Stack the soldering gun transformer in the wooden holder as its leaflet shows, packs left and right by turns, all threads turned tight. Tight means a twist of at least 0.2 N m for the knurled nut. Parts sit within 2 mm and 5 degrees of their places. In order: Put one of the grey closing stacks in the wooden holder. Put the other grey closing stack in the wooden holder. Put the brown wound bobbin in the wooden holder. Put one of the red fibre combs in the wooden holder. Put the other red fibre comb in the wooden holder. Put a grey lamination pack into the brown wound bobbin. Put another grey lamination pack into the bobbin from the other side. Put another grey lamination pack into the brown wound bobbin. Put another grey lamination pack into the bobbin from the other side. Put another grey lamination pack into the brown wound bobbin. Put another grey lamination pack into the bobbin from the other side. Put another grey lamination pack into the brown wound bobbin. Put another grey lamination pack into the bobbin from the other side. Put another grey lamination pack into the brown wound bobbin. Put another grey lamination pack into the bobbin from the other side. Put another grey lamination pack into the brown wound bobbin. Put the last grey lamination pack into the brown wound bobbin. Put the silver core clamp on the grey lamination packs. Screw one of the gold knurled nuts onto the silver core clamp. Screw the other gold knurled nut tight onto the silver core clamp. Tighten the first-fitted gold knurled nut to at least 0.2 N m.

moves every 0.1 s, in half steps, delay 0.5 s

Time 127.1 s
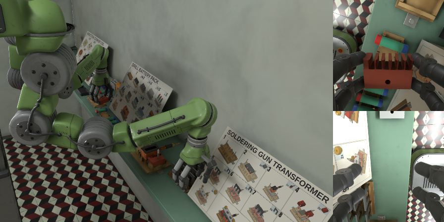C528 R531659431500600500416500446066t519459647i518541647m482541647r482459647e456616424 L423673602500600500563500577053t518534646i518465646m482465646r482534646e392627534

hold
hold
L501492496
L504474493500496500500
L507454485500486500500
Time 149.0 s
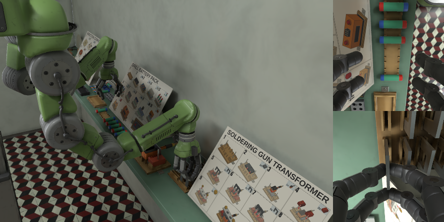C528 R530676463507598481585504553000t518493645i518506646m482505645r482496645e461633436 L435658587500600500414500448066t518541646i518459646m482459646r482541647e395622526

R441482576501500498500
R440492578
R439498579503500500500
R437500578504500498500
R439502577
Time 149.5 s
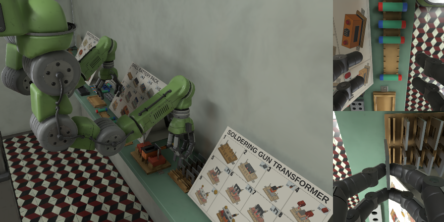C528 R520659475508598481585503553000t518493645i518506646m482505645r482496645e458623441 L435658587500600500414500448066t518541646i518459646m482459646r482541647e395622526

R441504574501500498500
R452510561501500498500
R465516544
R482510521503500500500
hold
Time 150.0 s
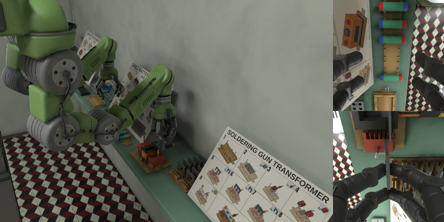C528 R503659497510598483585501553000t518493645i518506646m482505645r482496645e454620449 L435658587500600500414500448066t518541646i518459646m482459646r482541647e395622526

hold
hold
hold
Rt500530480i500458467
R500506497503500497500
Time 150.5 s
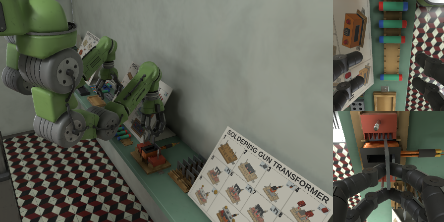C528 R496662508511598483585500553000t518493645i518506646m482505645r482496645e452622454 L435658587500600500414500448066t518541646i518459646m482459646r482541647e395622526

R500516497505500491500
R500520497506500490500
R500518497507500492500e492520491
R501514498504500495500e494510492
R501514498504500495500e495508493
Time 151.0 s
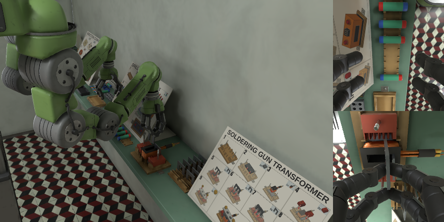C528 R496662508511598484585499553000t518493645i518506646m482505645r482496645e452623453 L435658587500600500414500448066t518541646i518459646m482459646r482541647e395622526

R501514498504500495500e495510493
R501514498e495510496
R501512498501500498500
R500510497
R498508499499500502500
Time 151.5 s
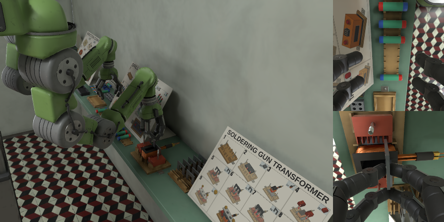C528 R496667508518598488585491553000t518493645i518506646m482505645r482496645e449628451 L435658587500600500414500448066t518541646i518459646m482459646r482541647e395622526

R498506499497500503500
R500502497499500504500
R500500497
hold
R500498497500500500500
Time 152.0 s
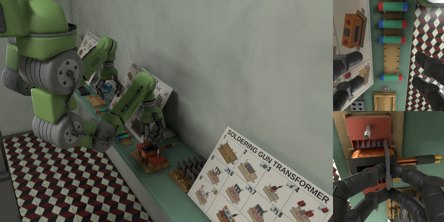C528 R497671508519598489584490553000t518493645i518506646m482505645r482496645e449630450 L435658587500600500414500448066t518541646i518459646m482459646r482541647e395622526

hold
Rt500516491i500476486m500477486r500524486
Rt499500500i500499500m500499500r500501500
Rt500499500i500501500m500501500r500499500
Rt500499500i500501500m500501500r500499500
Rt500499499i500501499m500501499r500499499
